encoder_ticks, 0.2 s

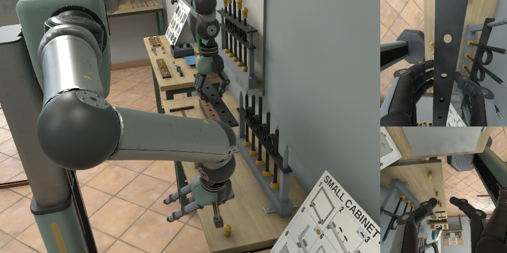R joints 74 90 -107 125 -46 8 -60, 319 -299 998, 1 51 -86, -100 1 -1, 24, tips 0 -22 145, 23 102 129, 0 20 147, -23 103 129. L joints 106 33 -113 119 -71 4 -6, 448 140 1097, 1 0 -100, 100 0 1, 36, tips 0 28 145, 23 -25 147, 0 -25 147, -23 -25 147. Torso joints 909. Base. Camera 178 -1009 1618, 14 87 -48, 98 -20 -8
2894,3066,828,3467,1521,2138,1361,24,0,-22,145,23,102,129,0,20,147,-23,103,129,3254,2421,762,3401,1236,2099,1982,36,0,28,145,23,-25,147,0,-25,147,-23,-25,147,909,0,0,2048

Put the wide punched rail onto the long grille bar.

2891,3065,825,3464,1526,2137,1358,24,0,-23,145,23,102,129,0,19,146,-23,103,129,3295,2333,774,3365,1249,2157,2036,21,0,-4,131,23,-6,141,0,-6,141,-23,-8,141,911,0,0,2048
